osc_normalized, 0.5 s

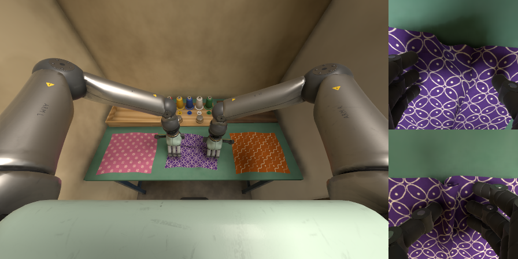R 438 -100 818, -1 0 -100, -100 4 1, 28, tips 0 -23 144, 23 31 147, 0 23 146, -23 23 146. L 456 102 825, -1 -1 -100, 100 -3 -1, 88, tips 0 57 146, 23 -48 147, 0 -49 147, -23 -49 147. Base. Head 0 56. Camera 123 0 1498, 56 0 -83, 0 -100 0

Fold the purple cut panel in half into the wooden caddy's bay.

[0.000, 0.000, 0.000, 0.000, 0.000, 0.000, 0.54, 0.000, 0.000, 0.000, 0.000, 0.000, 0.000, 0.000, 0.000, 0.000, 0.000, 0.000, 0.000, 0.000, 0.000, 0.000, 0.000, 0.000, 0.000, -0.11, 0.000, -0.024, 0.002, 0.000, 0.025, 0.000, 0.000, 0.025, 0.000, 0.000, 0.018, 0.000, 0.000, 0.000, 0.000, 0.000, 0.000]
